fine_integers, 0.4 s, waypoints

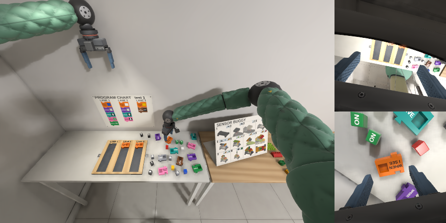R 708 -7 55, 0 0 -100, -83 55 0, 70. L 755 351 575, 0 0 -100, 0 -100 0, 110. Camera 151 4 760, 77 0 -63, 0 -100 0
70797,-693,5490,-14833,27644,-20,7023,75542,35115,57534,31414,2,-27,11000

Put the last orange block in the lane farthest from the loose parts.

70780,-689,1941,-14829,27651,-22,7023,75567,35162,57502,31420,9,-17,11000
